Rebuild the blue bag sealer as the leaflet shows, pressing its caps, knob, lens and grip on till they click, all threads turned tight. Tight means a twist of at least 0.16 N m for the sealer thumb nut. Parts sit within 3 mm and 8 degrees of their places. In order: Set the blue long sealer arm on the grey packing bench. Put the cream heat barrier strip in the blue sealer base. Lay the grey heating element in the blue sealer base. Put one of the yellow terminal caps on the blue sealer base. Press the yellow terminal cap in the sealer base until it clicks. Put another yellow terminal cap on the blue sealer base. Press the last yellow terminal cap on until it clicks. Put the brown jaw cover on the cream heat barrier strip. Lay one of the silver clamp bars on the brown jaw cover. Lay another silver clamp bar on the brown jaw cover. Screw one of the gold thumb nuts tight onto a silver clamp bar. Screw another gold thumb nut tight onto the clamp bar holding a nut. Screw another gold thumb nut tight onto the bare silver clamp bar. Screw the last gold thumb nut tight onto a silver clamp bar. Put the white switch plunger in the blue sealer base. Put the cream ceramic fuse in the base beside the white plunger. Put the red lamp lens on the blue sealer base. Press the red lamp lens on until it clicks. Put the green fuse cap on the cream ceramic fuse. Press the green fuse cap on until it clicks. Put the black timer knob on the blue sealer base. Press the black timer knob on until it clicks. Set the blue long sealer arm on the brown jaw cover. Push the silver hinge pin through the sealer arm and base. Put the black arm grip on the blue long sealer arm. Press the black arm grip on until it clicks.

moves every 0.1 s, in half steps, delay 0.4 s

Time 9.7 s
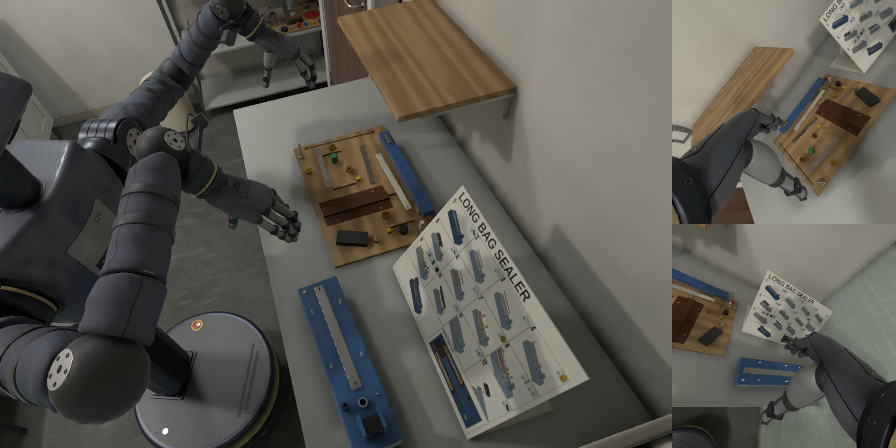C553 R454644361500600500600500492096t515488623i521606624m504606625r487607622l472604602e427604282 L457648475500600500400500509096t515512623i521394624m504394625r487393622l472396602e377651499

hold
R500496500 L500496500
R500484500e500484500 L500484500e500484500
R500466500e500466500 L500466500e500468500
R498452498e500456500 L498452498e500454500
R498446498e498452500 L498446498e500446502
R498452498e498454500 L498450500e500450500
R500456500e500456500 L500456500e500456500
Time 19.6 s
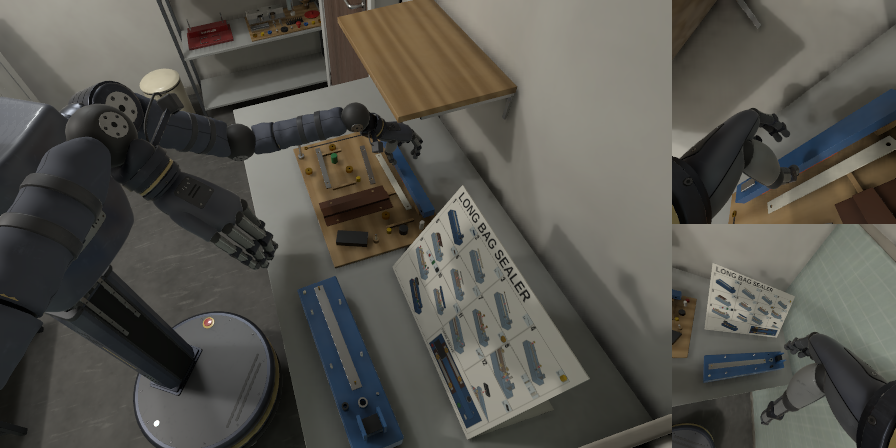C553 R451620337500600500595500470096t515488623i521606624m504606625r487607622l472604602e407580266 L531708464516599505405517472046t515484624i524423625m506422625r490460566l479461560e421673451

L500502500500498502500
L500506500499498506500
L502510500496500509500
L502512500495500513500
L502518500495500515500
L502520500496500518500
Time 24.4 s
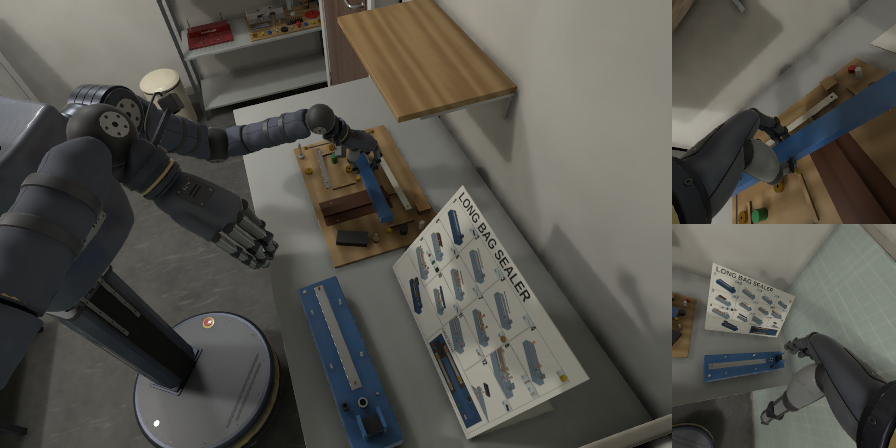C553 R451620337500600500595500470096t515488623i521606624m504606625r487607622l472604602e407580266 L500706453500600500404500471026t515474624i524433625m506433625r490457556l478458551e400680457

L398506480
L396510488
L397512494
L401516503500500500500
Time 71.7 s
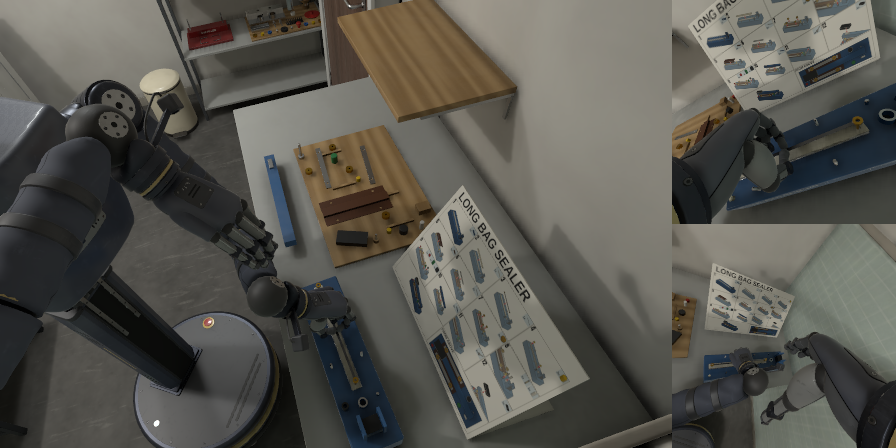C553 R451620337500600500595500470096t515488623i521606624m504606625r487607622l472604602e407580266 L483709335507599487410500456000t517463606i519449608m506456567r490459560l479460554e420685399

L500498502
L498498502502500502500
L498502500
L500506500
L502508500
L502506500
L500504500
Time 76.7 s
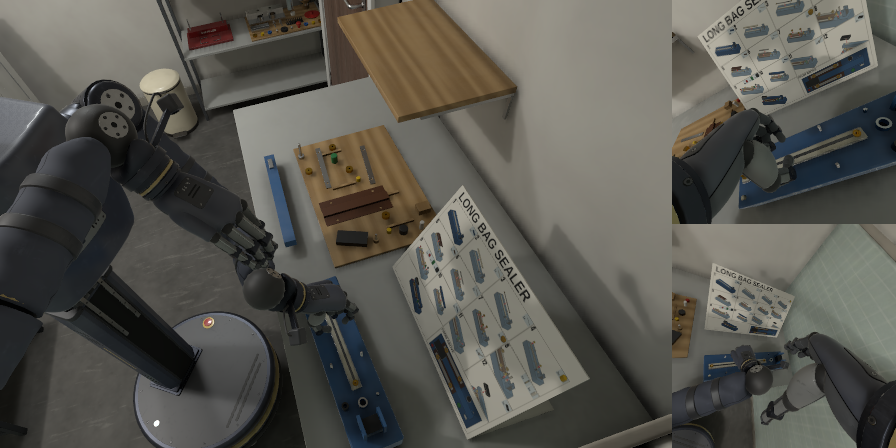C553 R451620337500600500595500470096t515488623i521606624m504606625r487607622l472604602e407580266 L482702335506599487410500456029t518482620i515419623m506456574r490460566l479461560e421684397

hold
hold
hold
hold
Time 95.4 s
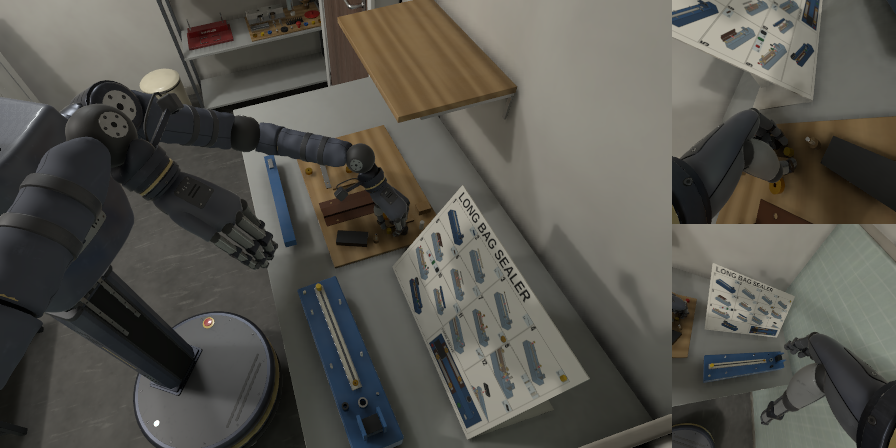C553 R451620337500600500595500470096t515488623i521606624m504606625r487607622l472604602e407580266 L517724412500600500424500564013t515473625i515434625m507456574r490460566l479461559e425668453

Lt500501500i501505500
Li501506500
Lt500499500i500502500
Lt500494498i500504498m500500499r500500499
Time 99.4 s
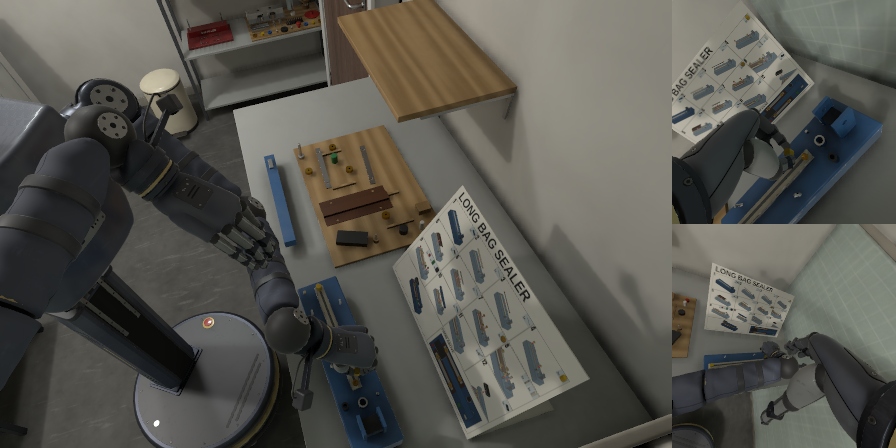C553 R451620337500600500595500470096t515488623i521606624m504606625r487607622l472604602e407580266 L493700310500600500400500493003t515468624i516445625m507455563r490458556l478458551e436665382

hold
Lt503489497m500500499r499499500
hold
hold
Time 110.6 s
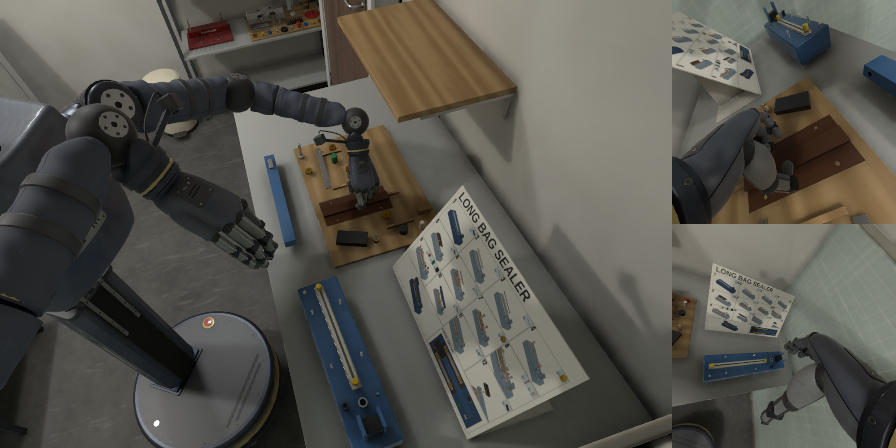C553 R451620337500600500595500470096t515488623i521606624m504606625r487607622l472604602e407580266 L494720436485599496471499596025t516481606i516426608m506457575r490460566l479461560e423650471

hold
hold
Le499508496
Le491520492
Le492528488
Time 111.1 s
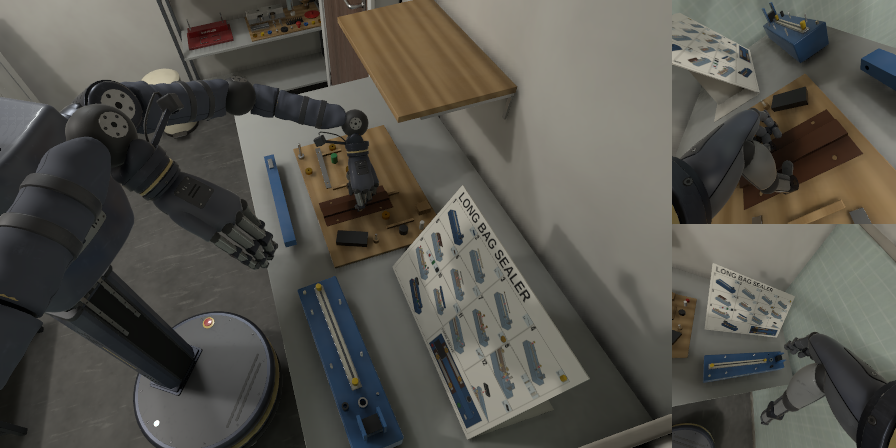C553 R451620337500600500595500470096t515488623i521606624m504606625r487607622l472604602e407580266 L494723436486599495471501596025t516481606i516426608m506457575r490460566l479461560e423651470

Le493530486
Le493528484
Le495526485
L500500502
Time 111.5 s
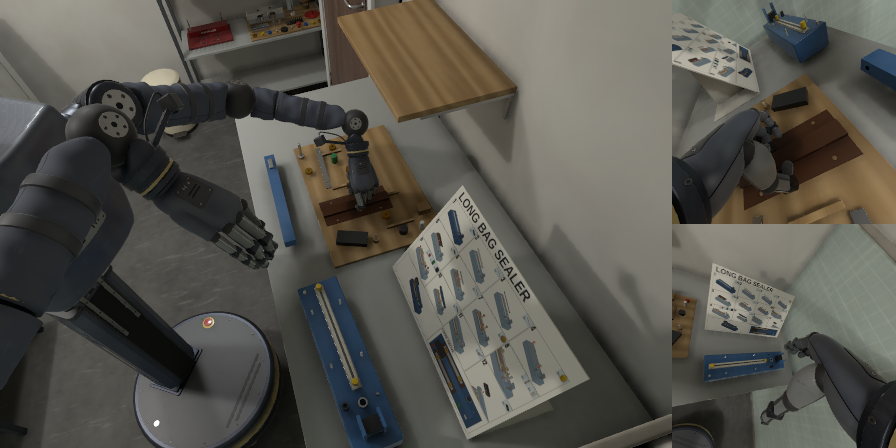C553 R451620337500600500595500470096t515488623i521606624m504606625r487607622l472604602e407580266 L494723436486599495471501596025t516481606i516426608m506457575r490460566l479461560e422655469

hold
hold
hold
hold
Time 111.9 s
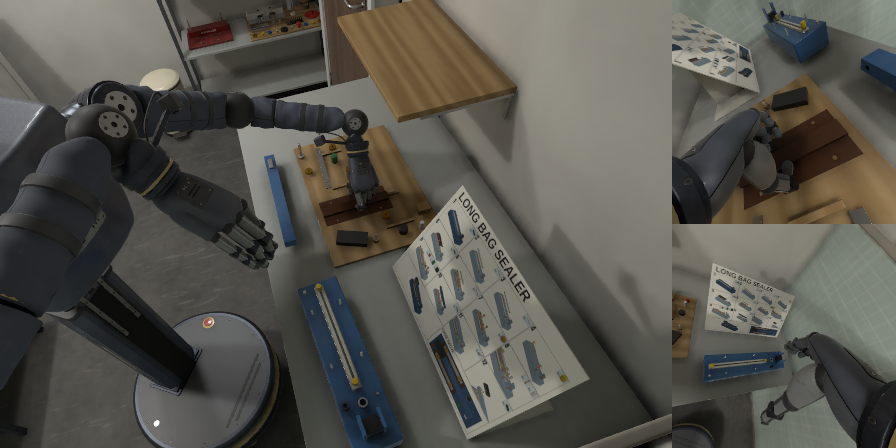C553 R451620337500600500595500470096t515488623i521606624m504606625r487607622l472604602e407580266 L494723436486599495471501596025t516481606i516426608m506457575r490460566l479461560e421660466

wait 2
L500506500
L500512500
L500520500
L500526500502500500500
L500522498
L500512498
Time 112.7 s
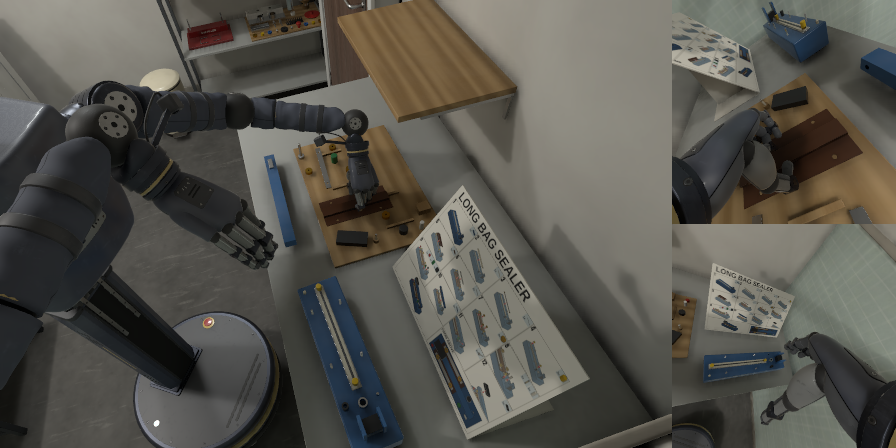C553 R451620337500600500595500470096t515488623i521606624m504606625r487607622l472604602e407580266 L494724437486599495471501596025t516481606i516426608m506457575r490460566l479461560e421660465

L500506500
Lt501500500
hold
hold
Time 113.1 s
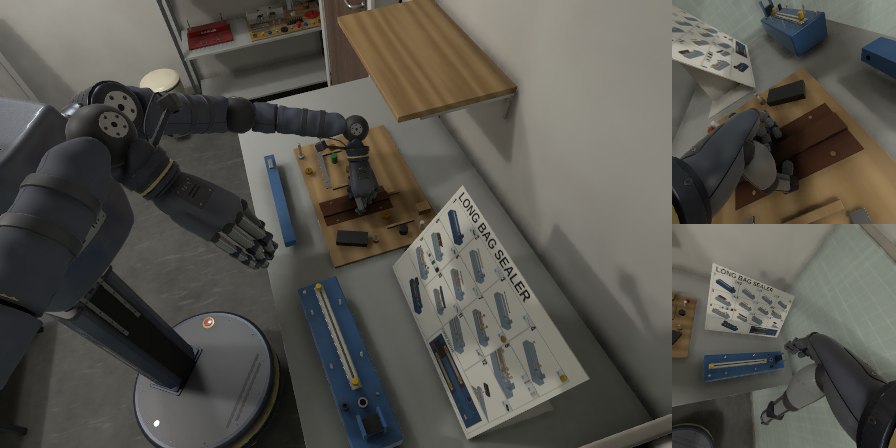C553 R451620337500600500595500470096t515488623i521606624m504606625r487607622l472604602e407580266 L494728437485599496471500596025t516481606i516426608m506457575r490460566l479461560e422661464

Lt500497500i500504500
Lt500496500
Li501505500
Li501505500
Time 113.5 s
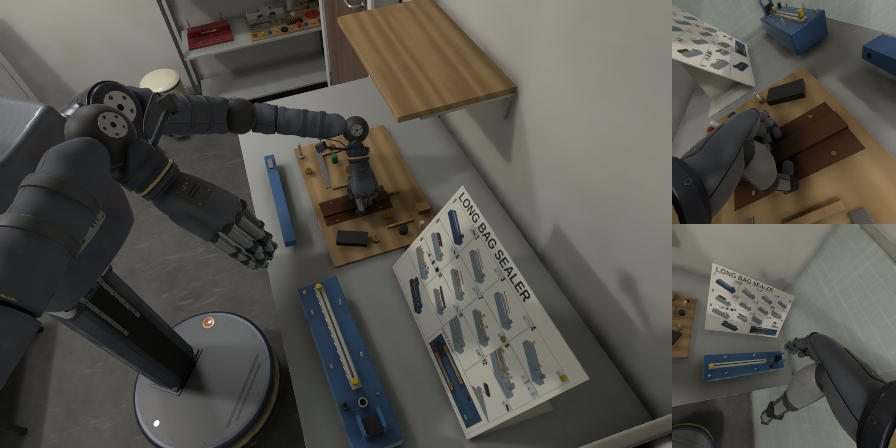C553 R450620337500600500595500470096t515488623i521606624m504606625r487607622l472604602e407580266 L494728437486599496471500596025t517481606i516426607m506457575r490460566l479461560e422662463

hold
Lt500497501i500504501
Li499499500
Lt500496500
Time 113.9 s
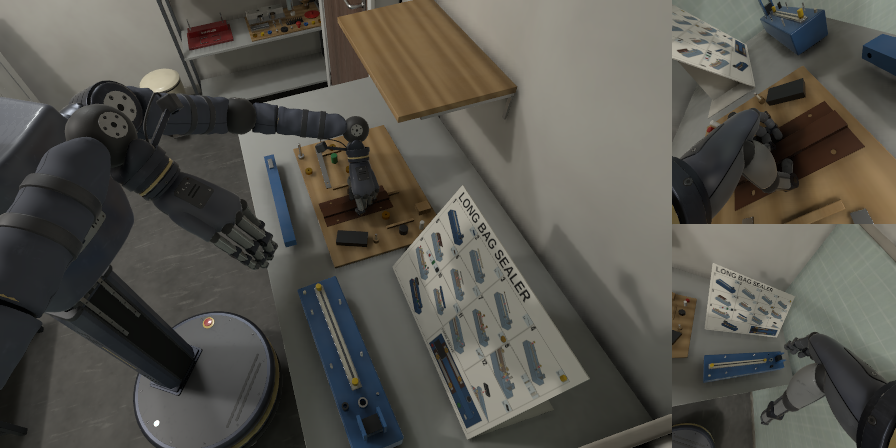C553 R450620337500600500595500470096t515488623i521606624m504606625r487607622l472604602e407580266 L494728437486599496471500596019t517478606i517431607m506457575r490460566l479461560e422662463

Lt500499499i501503499
Lt500496499i501508498m500500498r500500498l500499498
Lt501492497i502511496m500500497r500500497l501500497
Lt501490497i502510496m500500497r500500497l501500497
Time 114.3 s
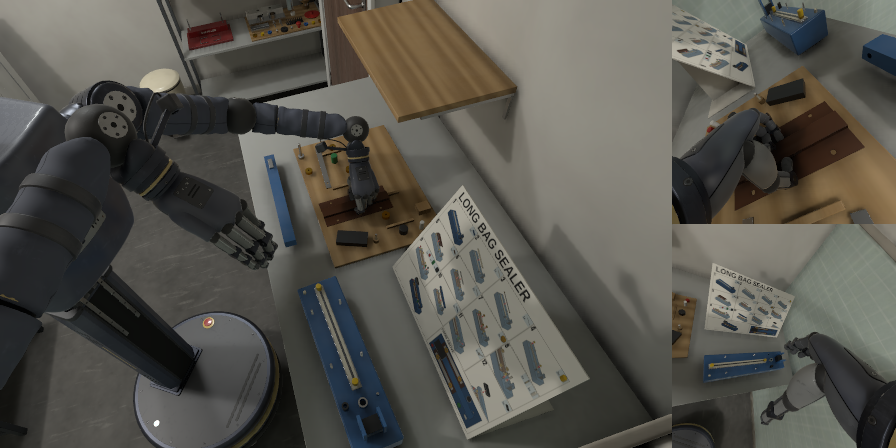C553 R450620337500600500595500470096t515488623i521606624m504606625r487607622l472604602e407580266 L494728437486599496471500596016t517476606i517433608m506457575r490460566l479461560e422662463

Lt501489497i502511496m500500497r500500497l501500497
Lm500500497r500500497
Lm500500497r500500497l500500498
Lm500500497r500500497l500500498
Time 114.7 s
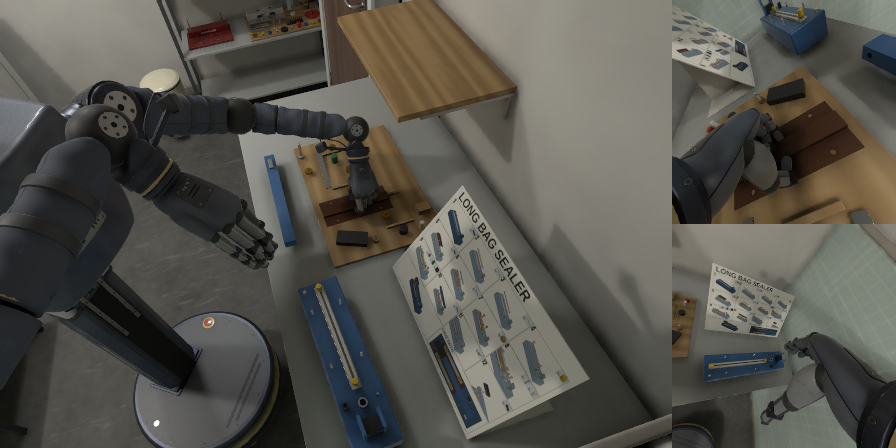C553 R451620337500600500595500470096t515488623i521606624m504606625r487607622l472604602e407580266 L494728437485599496471500596014t517474606i517434607m507457573r490460565l479461558e422662463

hold
Li502512495m500500497r500499497l500499498
L500502502
L500498502m500500497l500499498
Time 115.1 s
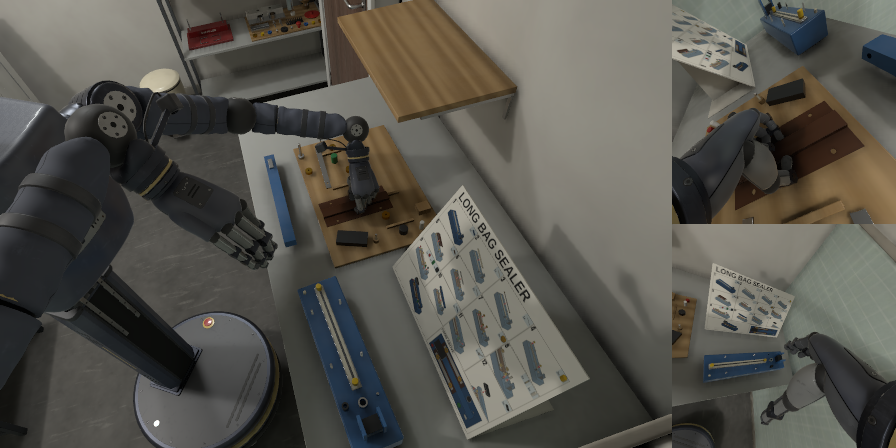C553 R450620337500600500595500470096t515488623i521606624m504606625r487607622l472604602e407580266 L494728437486599496471500596013t517474606i518434608m507457568r491460561l479461555e422662463

L500496500m500499498r499499499
L500492500t500491496i501510495r499499499l500499499
L500486500t500495498i500507497m500499499l500499499
L500484500t500496498i500506498m500499499r500499499
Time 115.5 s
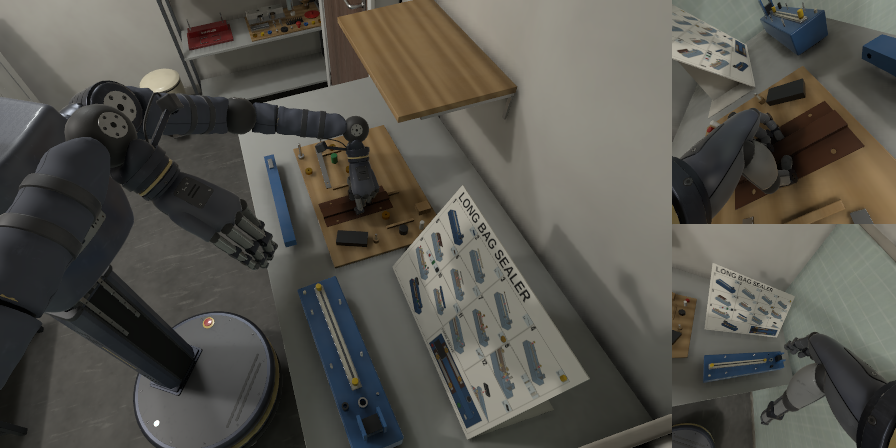C553 R450620337500600500595500470096t515488623i521606624m504606625r487607622l472604602e407580266 L494728437485599496471500596013t518474607i518434608m507457565r491459558l479460552e422662463

L500482500
L500480500i501506497r500498499
L498476498t500494497i501508496
L499474496t500493497
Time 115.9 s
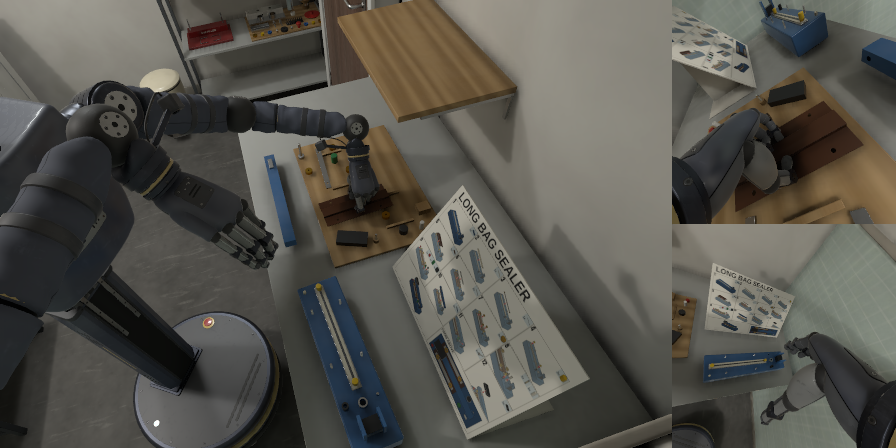C553 R451620337500600500595500470096t515488623i521606624m504606625r487607622l472604602e407580266 L494726437485599496471500596014t518474607i517434608m507455563r490458556l478458551e422661464

L501466484502492500500t500492496i502510495
L500458469502484500500t500491496i502511495
L498458451502478500500t500490495i502512494
L499462438502472500500
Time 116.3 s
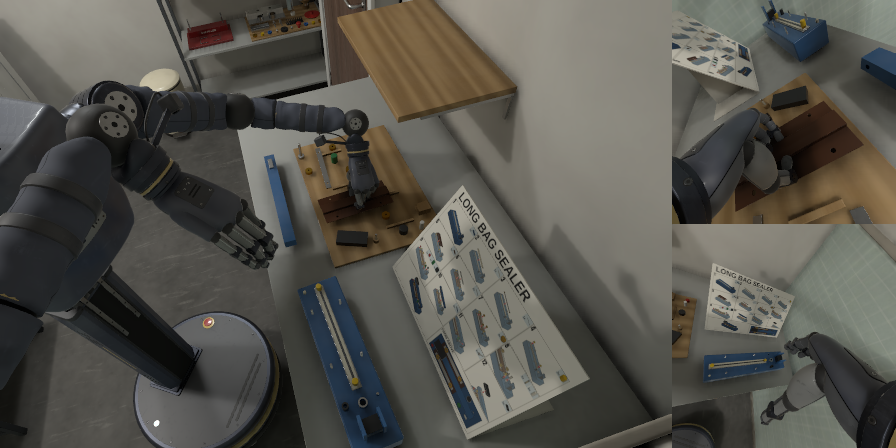C553 R451620337500600500595500470096t515488623i521606624m504606625r487607622l472604602e407580266 L494721436485599496471500596014t517474607i517434608m507455563r490457556l478458551e421659466

L497468428500466502500
L498474424498464502500
L496480423498464500500
L496480423498464500500
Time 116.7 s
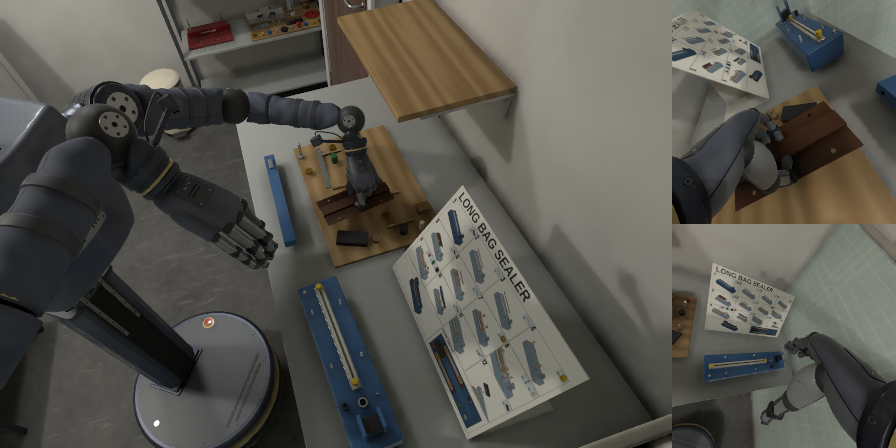C553 R451620337500600500595500470096t515488623i521606624m504606625r487607622l472604602e407580266 L494713427486599496457498590014t517474607i517434608m507455563r490457556l478458551e417658470

L494482421500464500500
L492484421500464500500
L493486419498464500500
L491486420498464500500
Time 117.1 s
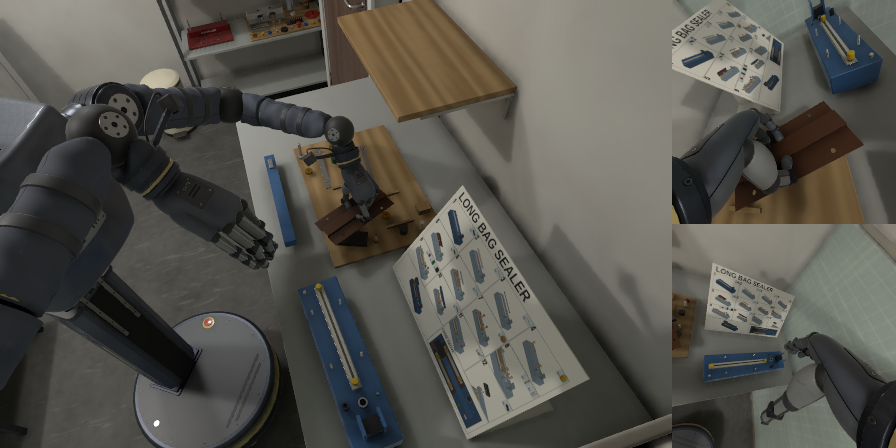C553 R451620337500600500595500470096t515488623i521606624m504606625r487607622l472604602e407580266 L494709413487599492437498578014t517474607i517434608m507455563r490457556l478458551e416658471

L491486420500464500500
L491486418500464500500
L491488418500464500500
L491490420500464500500
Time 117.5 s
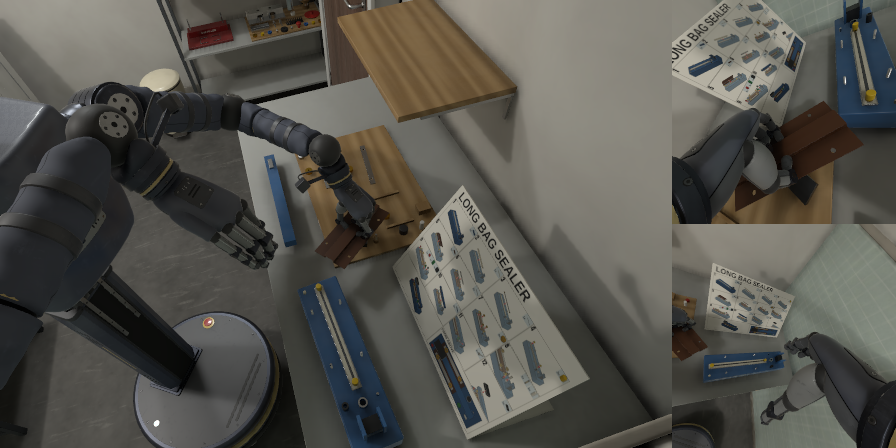C553 R451620337500600500595500470096t515488623i521606624m504606625r487607622l472604602e407580266 L492705394490599488417499556014t517474607i517434608m507455563r490457556l478458551e417663466

L489490420500464500500
L489490420500464500500
L487492419500464500500
L487492419500464500500
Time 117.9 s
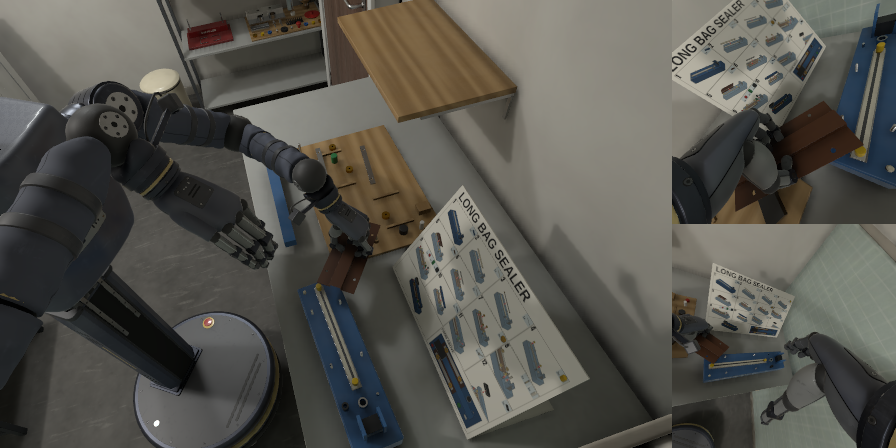C553 R451620337500600500595500470096t515488623i521606624m504606625r487607622l472604602e407580266 L490703376493599486405498533014t517474607i517434608m507455563r490457556l478458551e421672453

L484494421500464500500
L484496421500464500500
L482500422500466500500
L481502426500468498500
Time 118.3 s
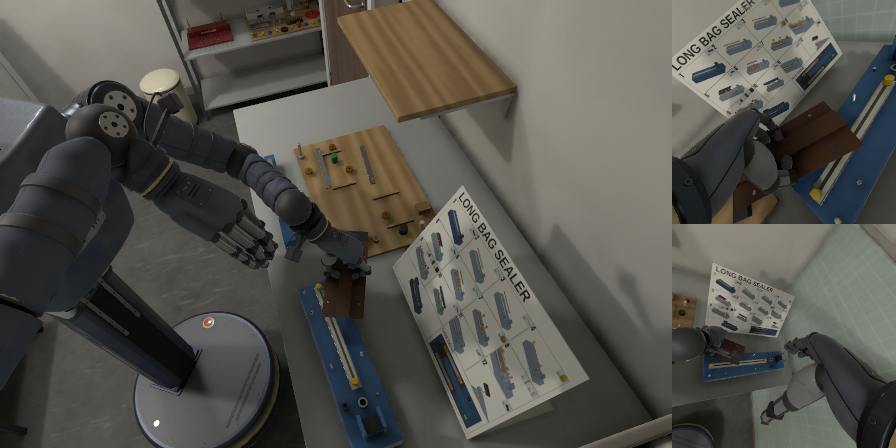C553 R451620337500600500595500470096t515488623i521606624m504606625r487607622l472604602e407580266 L488701359497599484400498506014t517474607i517434608m507455563r490457556l478458551e424680433

L482508439500472498500e499502426
L486514452500476498500
L490522469500484498500
L494522482500492498500
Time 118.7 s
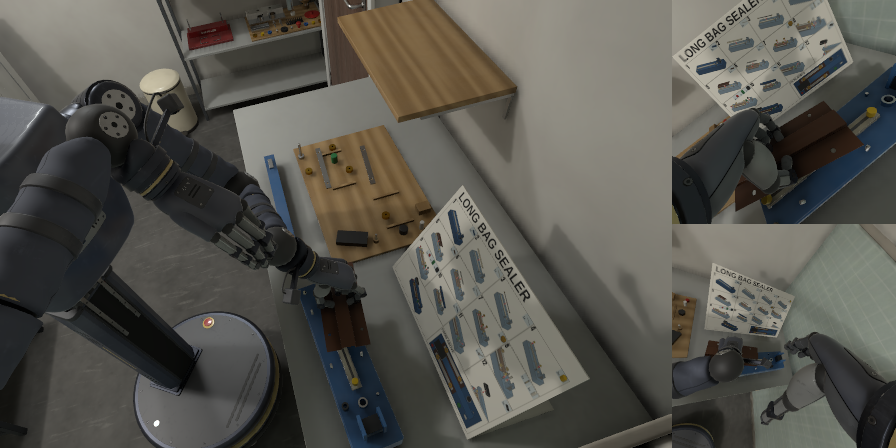C553 R451620337500600500595500470096t515488623i521606624m504606625r487607622l472604602e407580266 L484701343502599484402498481014t517474607i517434608m507455563r490457556l478458551e424683413

L495516493
L498506500500498500500
hold
hold
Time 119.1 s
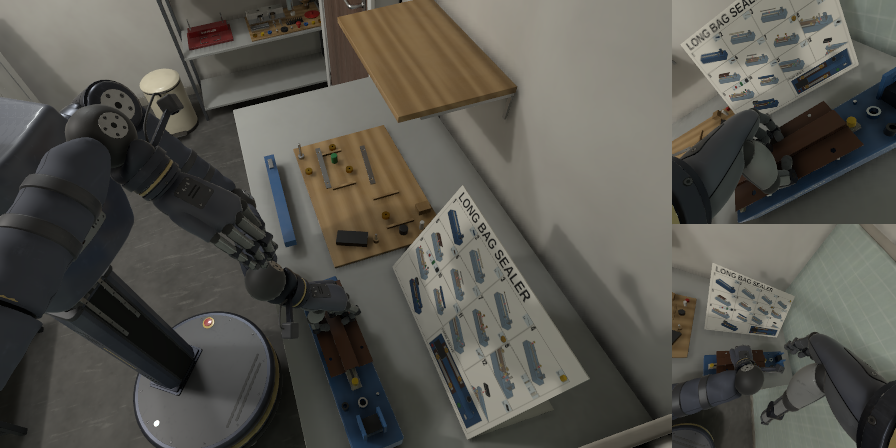C553 R451620337500600500595500470096t515488623i521606624m504606625r487607622l472604602e407580266 L482705335505599485405500468014t517474607i517434608m507455563r490457556l478458551e423684404

hold
L500502500
L500506500
L500510502500502502500
L500510502
L502510502
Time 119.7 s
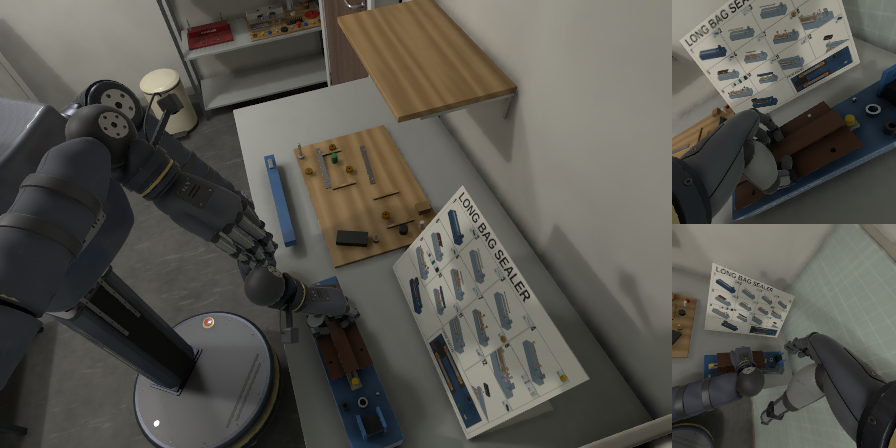C553 R451620337500600500595500470096t515488623i521606624m504606625r487607622l472604602e407580266 L482706335505599485405500467014t517474607i517434608m507455563r490457556l478458551e422684404

L500508500
L500508500
L500506500
hold
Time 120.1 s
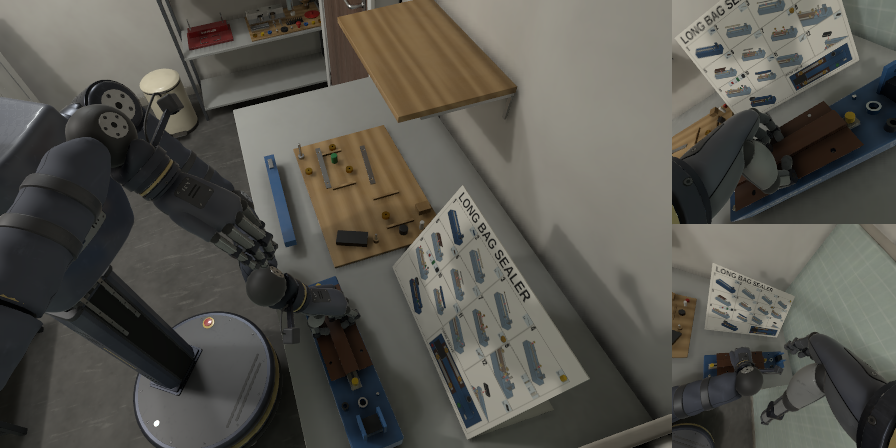C553 R451620337500600500595500470096t515488623i521606624m504606625r487607622l472604602e407580266 L482707335504599485405499468014t517474607i517434608m507455563r490457556l478458551e422684404

L500500502
L500500502
L498502500
hold
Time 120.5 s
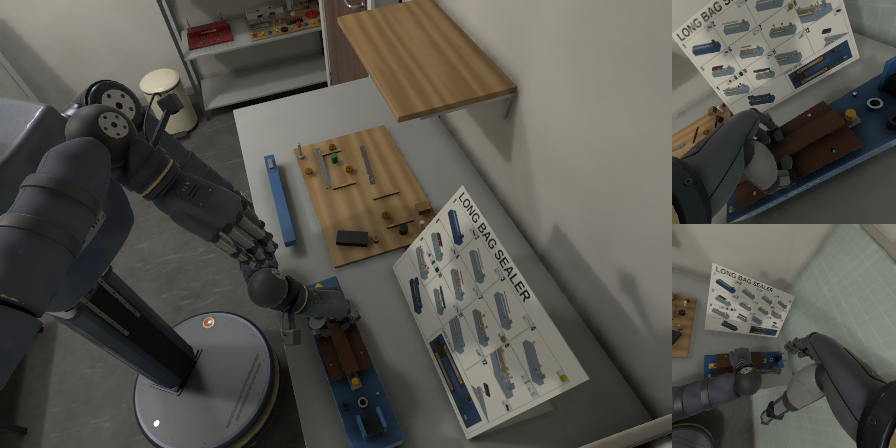C553 R451620337500600500595500470096t515488623i521606624m504606625r487607622l472604602e407580266 L482709335504599485405499468014t517474607i517434608m507455563r490457556l478458551e421685405

hold
L500500498
hold
L500500498
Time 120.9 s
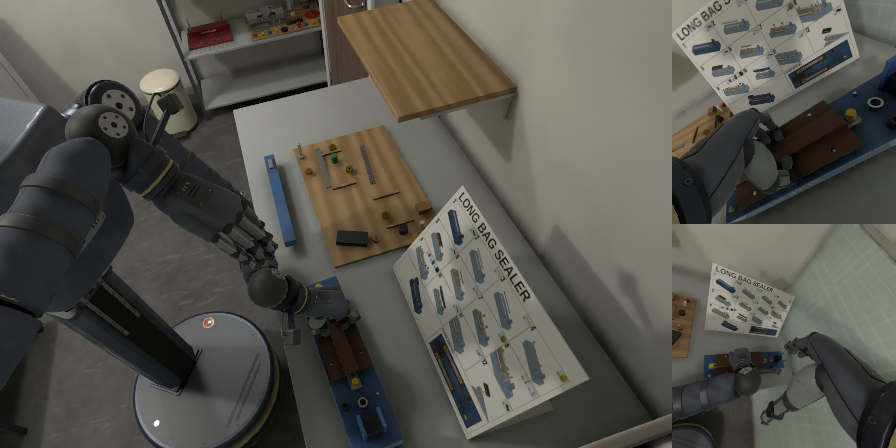C553 R451620337500600500595500470096t515488623i521606624m504606625r487607622l472604602e407580266 L482710335504599485405499468014t518474607i517434608m507455563r490457556l478458551e421685405

L500502500
L500506502
L500508502
L500510502
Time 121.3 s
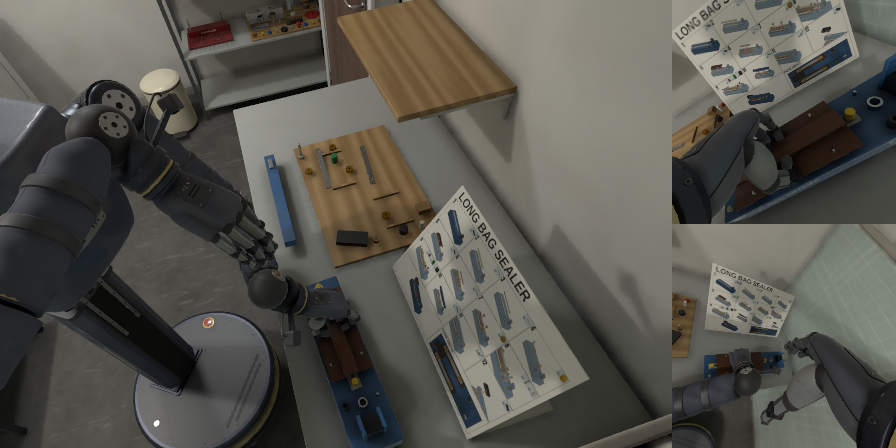C553 R451620337500600500595500470096t515488623i521606624m504606625r487607622l472604602e407580266 L482710335504599485405499468014t517474607i517434608m507455563r490457556l478458551e421685404

L500510500
L500510500
L500510500
L500508500
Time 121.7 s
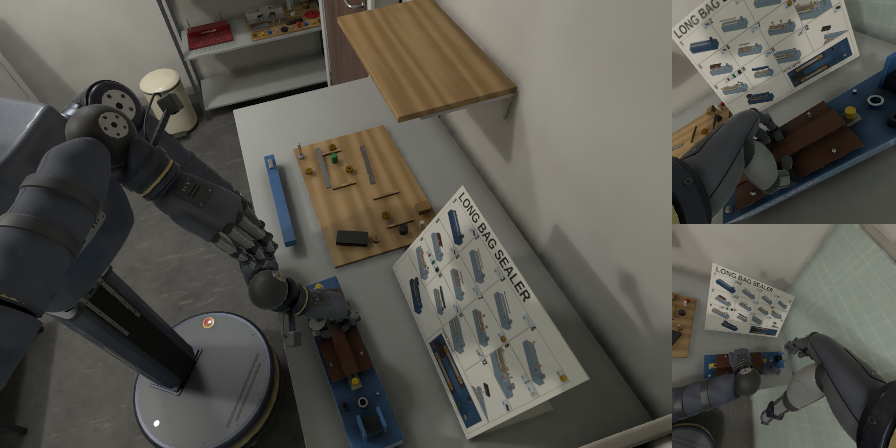C553 R451620337500600500595500470096t515488623i521606624m504606625r487607622l472604602e407580266 L482711335504599485405499468014t517474607i517434608m507455563r490457556l478458551e421685405

hold
hold
Lt500494498i502508497
L500498500t500499499i500502499
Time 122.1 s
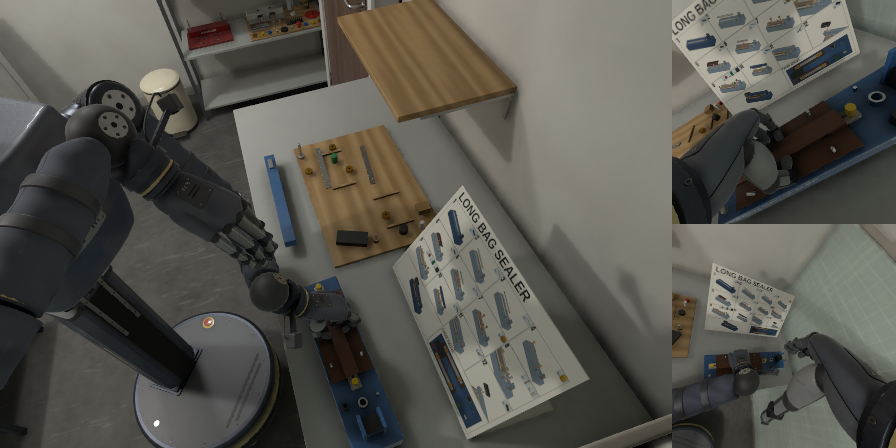C553 R451620337500600500595500470096t515488623i521606624m504606625r487607622l472604602e407580266 L482713335504599485405499468014t517474607i517434608m507455563r490457556l478458551e420686405

L500496500t500501500i500499500
L500492500t499503500i499497500
L500484500t499504501i499497500
L499476504t499505500i499495500m500500501r500501501l500500501
L503468517500502502500t500502499i500496499m500501505r500502504l500501504
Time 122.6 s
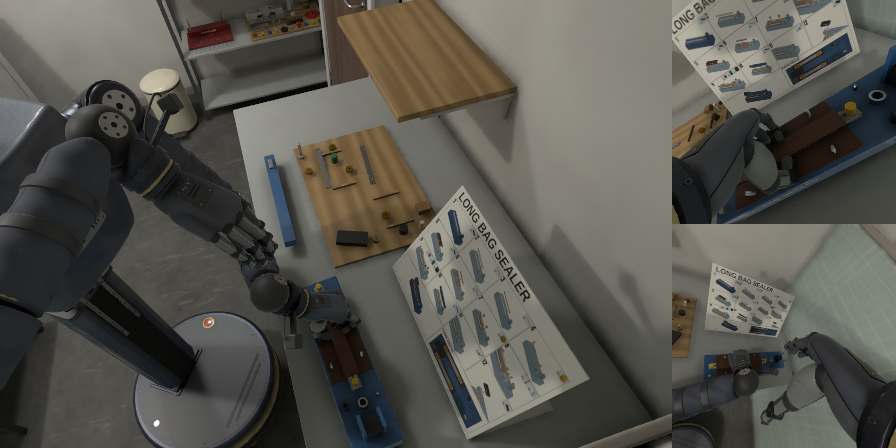C553 R451620337500600500595500470096t515488623i521606624m504606625r487607622l472604602e407580266 L482714335504599485405499468014t518474607i517434608m507455563r490457556l478458551e420686405

L507464534m500501506r500501503l501503504e516492530
L514470560500504502500m500500506r500502506l500501504
L519480584499506504500m500500506r500501504l500500502
L520492598499506504500m500501505r500500504l500500502
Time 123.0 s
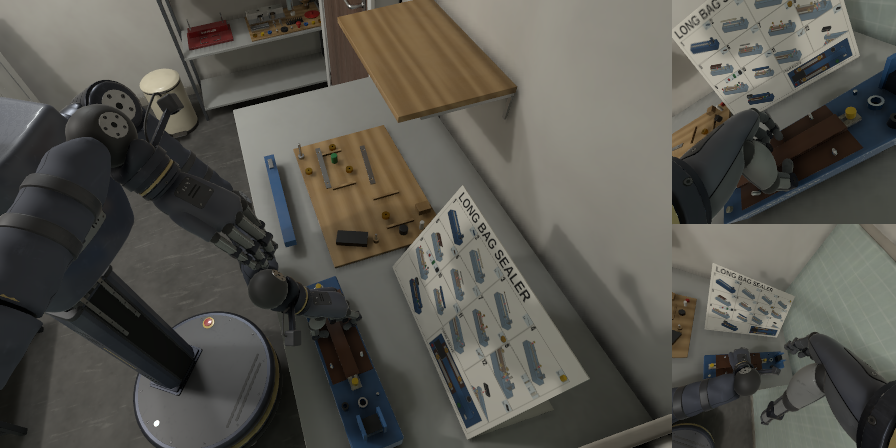C553 R451620337500600500595500470096t515488623i521606624m504606625r487607622l472604602e407580266 L482710336504599485405499468022t517479607i517429608m507455563r490457556l478458551e421685405

L519498602500506502500r500500502
L519502604m500500502r500500502l501500502
L519504602500504502500r500500502e484486593
L517508602500506502500r500500502l500500502
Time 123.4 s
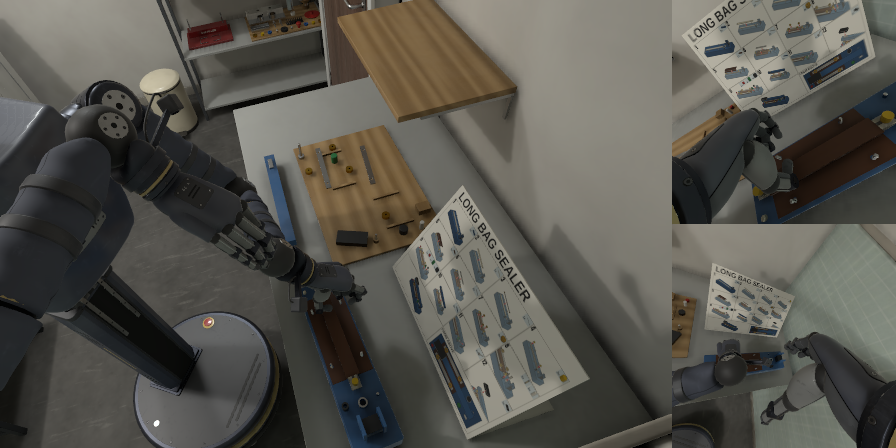C553 R451620337500600500595500470096t515488623i521606624m504606625r487607622l472604602e407580266 L486704352501599484404497472022t517479606i517427607m507456572r490459563l478460556e422684419

L519508604500506500500
L519510604500504500500
L519510604500504500500l501501501
L517510602500504500500
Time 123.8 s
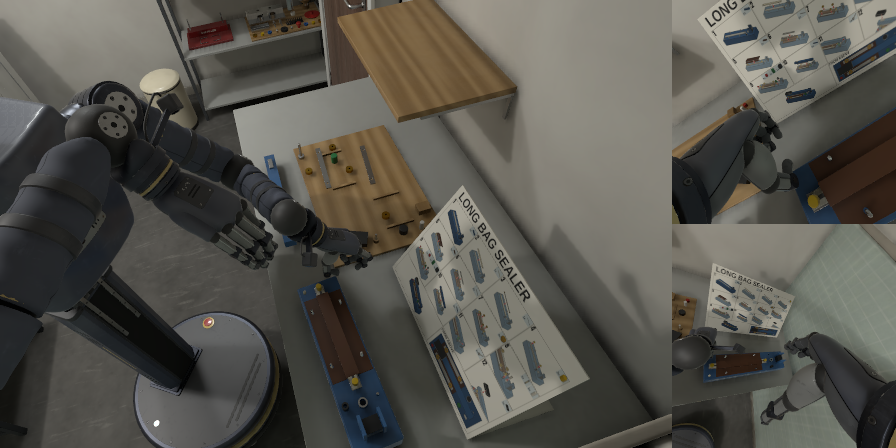C553 R451620337500600500595500470096t515488623i521606624m504606625r487607622l472604602e407580266 L490705374500599483403496476022t517479606i517427607m507456574r490459565l479460558e419681438

L517510602500504500500
L517510602500504500500e475458568
L517510602
L517510604502502500500
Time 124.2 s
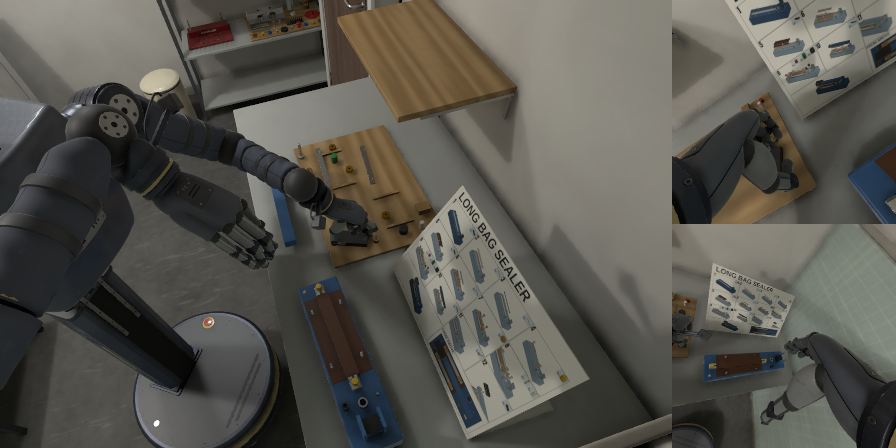C553 R451620337500600500595500470096t515488623i521606624m504606625r487607622l472604602e407580266 L494707397499599483402496479022t517479606i517427607m507456574r490459566l479461560e413676455

L515512603502504500500
L515512603
L515514601500502500500
L515514601500502500500
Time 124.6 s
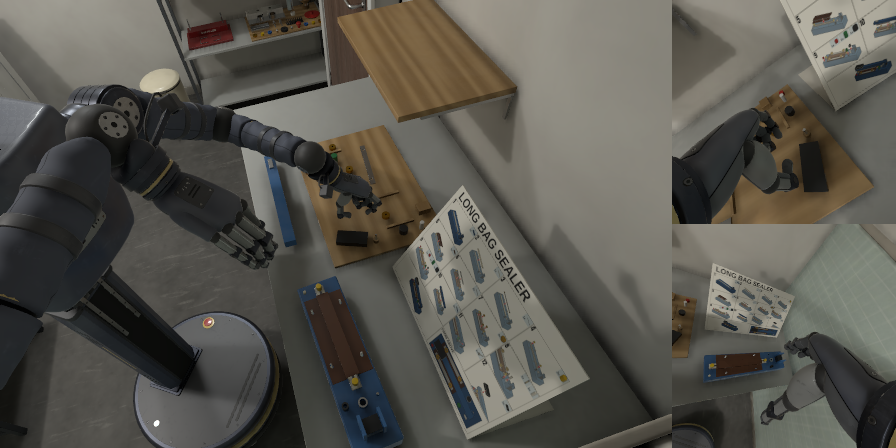C553 R451620337500600500595500470096t515488623i521606624m504606625r487607622l472604602e407580266 L497710419498599484402495481022t517479606i517427607m507456574r490459566l479461560e407667468

L515514603
L515514603500502498500
L515516601
L512522599500500498500
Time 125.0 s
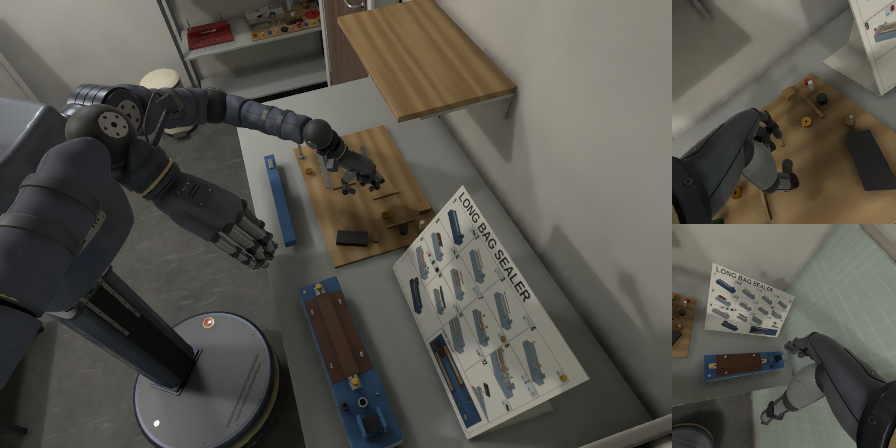C553 R451620337500600500595500470096t515488623i521606624m504606625r487607622l472604602e407580266 L501713441498599484401495484022t517479606i517427607m507456574r490459566l479461560e403659477

L512524595501500496500
L509526580503500497500
L507528563503498497500
L502530537501498496500
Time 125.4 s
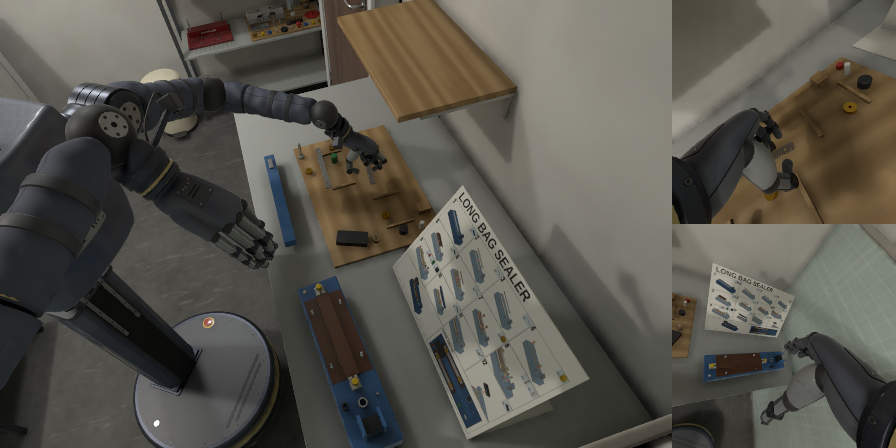C553 R451620337500600500595500470096t515488623i521606624m504606625r487607622l472604602e407580266 L504716463499599483401496485022t517479606i517427607m507456574r490459566l479461560e402654480

L500526518501500496500
L499514506
L500504502
hold
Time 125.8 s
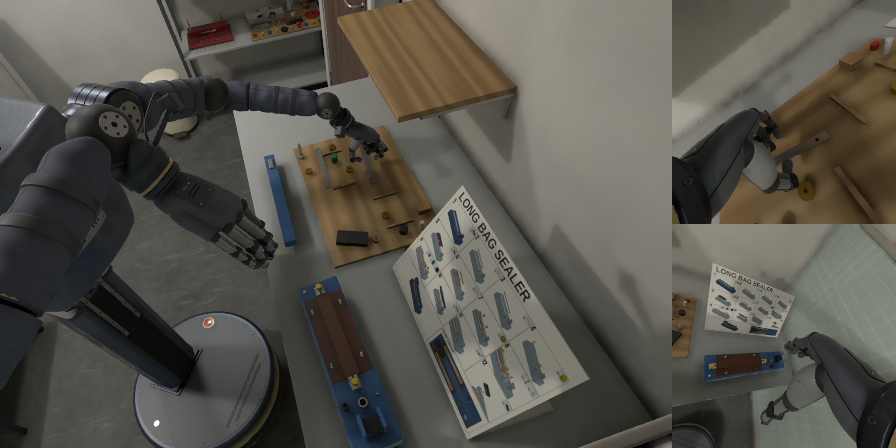C553 R451620337500600500595500470096t515488623i521606624m504606625r487607622l472604602e407580266 L506722476501599484401499484022t517479606i517427607m507456574r490459566l479461560e403656479

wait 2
Le499508496
Le495524487
Le493540476
Le495546468
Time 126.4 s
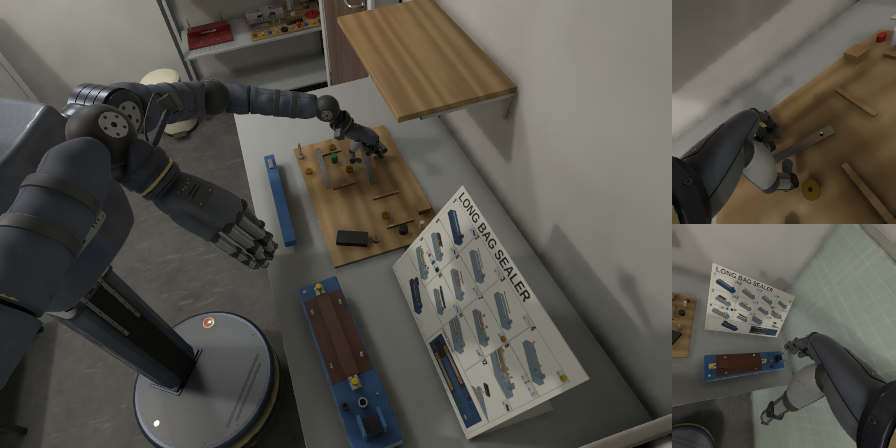C553 R451620337500600500595500470096t515488623i521606624m504606625r487607622l472604602e407580266 L505724477502599485401500484022t517479606i517427607m507456574r490459566l479461560e403657478

Le497546465
Le500544463
hold
Le501512488
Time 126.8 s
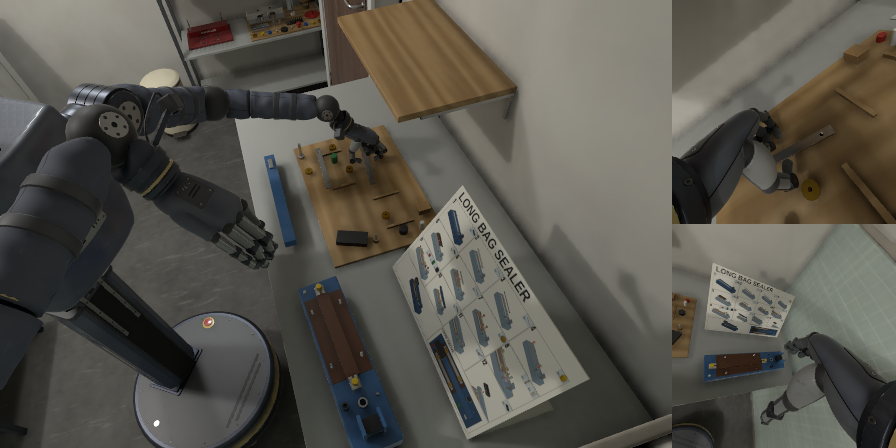C553 R451620337500600500595500470096t515488623i521606624m504606625r487607622l472604602e407580266 L505724477502599484401500484022t517479606i517427607m507456574r490459566l479461560e402664474

hold
hold
hold
hold
